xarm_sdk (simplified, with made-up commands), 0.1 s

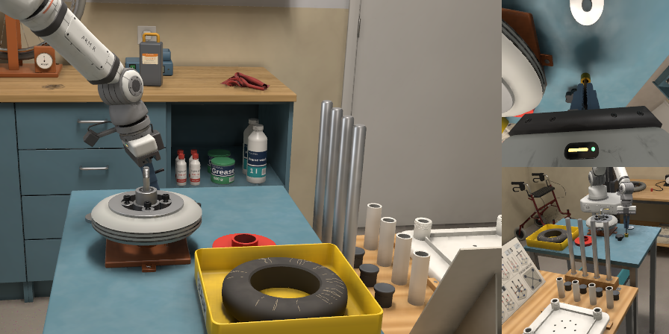R 566 404 62, 28 6 -96, -23 97 -1, 5. Base. Camera 511 -932 534, 18 94 -30, 98 -18 4
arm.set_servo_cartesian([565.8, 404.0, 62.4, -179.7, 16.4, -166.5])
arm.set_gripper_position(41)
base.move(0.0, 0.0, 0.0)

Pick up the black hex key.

arm.set_servo_cartesian([575.9, 407.1, 70.1, -179.8, 3.8, -166.2])
arm.set_gripper_position(0)
base.move(-0.1, 0.0, 0.0)
